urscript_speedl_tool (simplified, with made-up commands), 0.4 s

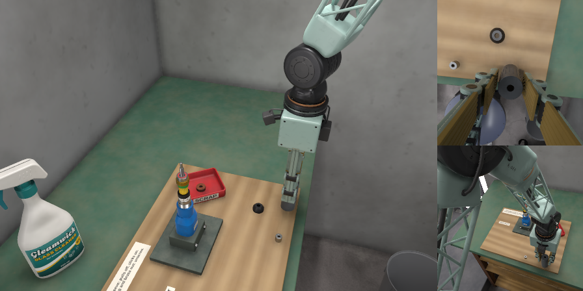R 179 634 633, 0 100 0, 32 0 95, 43. Camera 727, 0 62 78, 100 0 0

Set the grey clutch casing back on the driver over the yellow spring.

speedl(in_tool([0.000, 0.000, 0.000, 0.00, -0.01, 0.00]), a=5)
rq_move(255)
